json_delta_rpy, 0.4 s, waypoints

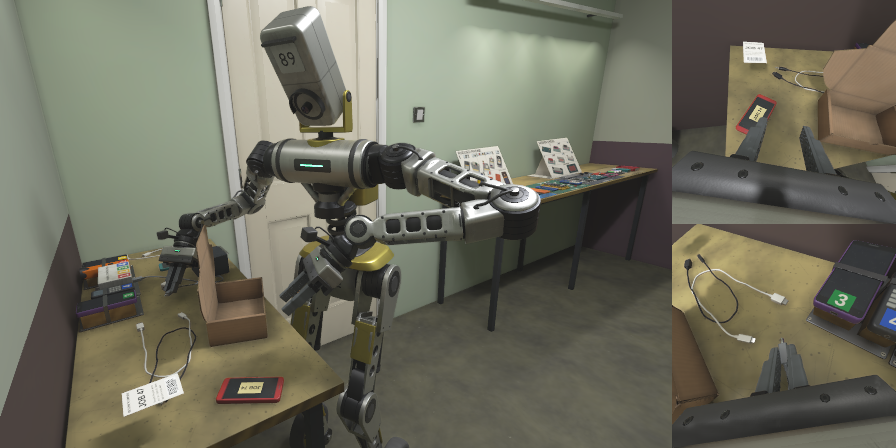R 346 -356 53, 63 20 -75, 31 -95 0, 11. L 383 120 154, 54 -54 -64, -71 -71 0, 46. Base. Camera 892 573 523, -80 -52 -29, -53 85 -3

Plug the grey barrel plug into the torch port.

{"right": {"position": {"x": -26.6, "y": -86.4, "z": 36.9}, "rotation": {"roll": 0.0, "pitch": 0.1, "yaw": -4.3}, "grip": 0.00}, "left": {"position": {"x": 0.0, "y": -0.1, "z": 0.1}}, "base": {"forward": 0.1, "left": 0.0, "turn_left": 0.0}}
